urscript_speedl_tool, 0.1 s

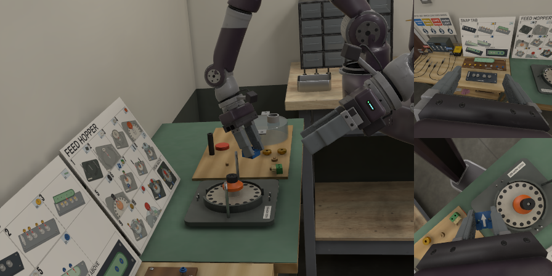R 73 561 1458, 34 90 -28, -65 1 -76, 35. L 142 340 906, -87 50 -1, 12 23 97, 94. Base. Camera 678, -3 33 94, 100 10 0

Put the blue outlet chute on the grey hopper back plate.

speedl(in_tool([0.096, 0.180, 0.106, 0.52, -0.07, -1.01]), a=5) # right
rq_move(254) # right
speedl(in_tool([-0.002, -0.003, 0.002, 0.00, 0.00, 0.00]), a=5) # left
rq_move(0) # left
set_base([0.000, 0.000, 0.00])
